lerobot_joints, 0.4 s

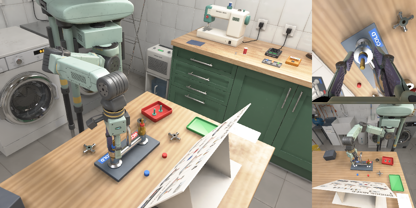R joints 65 113 -88 77 -68 96 117, 753 -232 88, 1 -1 -100, -98 22 -1, 47. Torso joints 599. Base. Camera 1291 -498 681, -65 52 -56, 59 80 6
{"j1.pos": 64.9, "j2.pos": 113.2, "j3.pos": -88.4, "j4.pos": 77.3, "j5.pos": -68.1, "j6.pos": 96.1, "j7.pos": 116.6, "grip.pos": 39, "t1.pos": 599.5, "forward.pos": 0.0, "left.pos": 0.0, "turn_left.pos": 0.0}

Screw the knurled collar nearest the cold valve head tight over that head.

{"j1.pos": 65.6, "j2.pos": 109.7, "j3.pos": -83.8, "j4.pos": 78.6, "j5.pos": -72.4, "j6.pos": 99.4, "j7.pos": 64.9, "grip.pos": 39, "t1.pos": 599.5, "forward.pos": -0.1, "left.pos": -0.1, "turn_left.pos": 0.0}
